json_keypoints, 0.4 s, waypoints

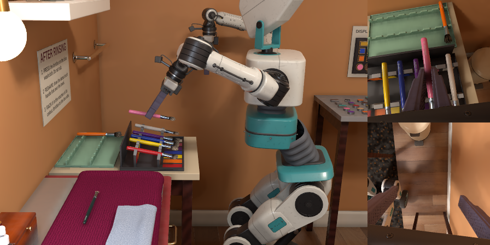R 338 -415 214, 0 0 -100, 0 -100 0, 128. L 495 133 129, 53 10 -84, 17 -99 0, 13. Base. Camera 94 1713 580, 16 -95 -28, -99 -17 1
{"right": {"points": [338.5, -414.5, 333.8, 338.5, -340.7, 213.7, 338.5, -488.7, 213.9]}, "left": {"points": [431.3, 121.6, 229.7, 498.0, 117.1, 128.7, 492.4, 149.2, 128.8]}, "base": [0.0, 0.0, 0.000]}

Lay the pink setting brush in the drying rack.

{"right": {"points": [338.5, -414.4, 334.0, 338.5, -340.4, 213.9, 338.5, -488.4, 214.0]}, "left": {"points": [416.2, 109.7, 195.7, 484.1, 110.8, 96.4, 480.8, 130.5, 96.3]}}
